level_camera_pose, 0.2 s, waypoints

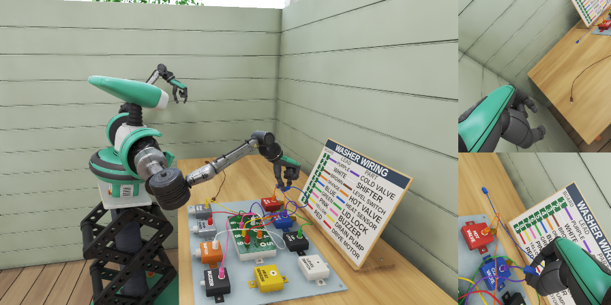R 207 421 871, 12 98 -15, 80 -1 59, 2, tips 17 35 124, 16 58 125, 7 45 63, -10 43 56, -22 42 51. L -298 214 1646, 0 100 -1, -100 0 2, 16, tips 15 -25 124, 16 -68 125, 7 -43 74, -10 -40 65, -21 -39 60. Base. Camera 594, 0 32 95, 100 0 0
R552605468512598485580499559002t500500500i500500500m500500500r500500500l500500500 L426554661500600499400500502016t500500500i500500500m500500500r500500500l500500500 B500500500

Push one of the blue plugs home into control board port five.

R552608454514595474589500546000t502515495i503486494m500500501 L426554661500600499400500502015t500499500
